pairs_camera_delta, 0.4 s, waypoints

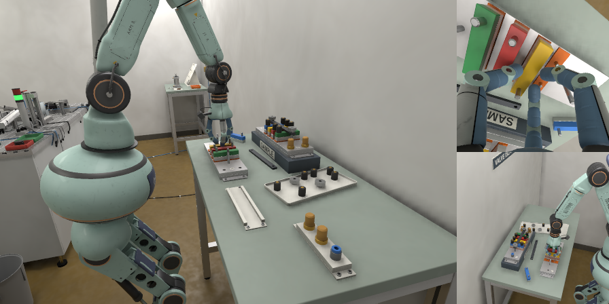R -28 -41 1023, 3 94 33, -24 -31 92, 24, tips 0 -24 146, 14 11 145, -15 11 144. Base. Camera 390, -4 -93 -35

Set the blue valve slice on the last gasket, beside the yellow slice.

position x=+14 y=-52 z=+29 rotation rx=+0.6 ry=+13.1 rz=+5.0 grip=+5 thumb thumb_x=+0 thumb_y=+1 thumb_z=+0 index index_x=+5 index_y=+1 index_z=+1 middle middle_x=-4 middle_y=+0 middle_z=+2 | base forward=+0 left=+0 turn_left=+0.0
